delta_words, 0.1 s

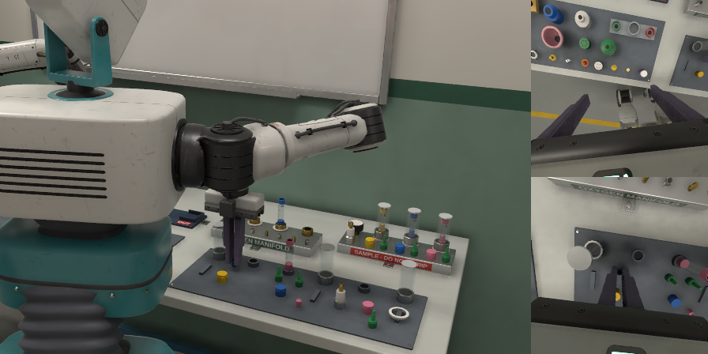R -56 641 1211, 0 100 0, 92 0 -39, 11. L -405 428 1228, 0 100 0, 100 0 -9, 128. Base. Camera 1435, 1 34 94, 100 -3 0

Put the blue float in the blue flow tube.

R right 12 up 26 away 20 tipaway 0 close 3 L right 0 B500500500
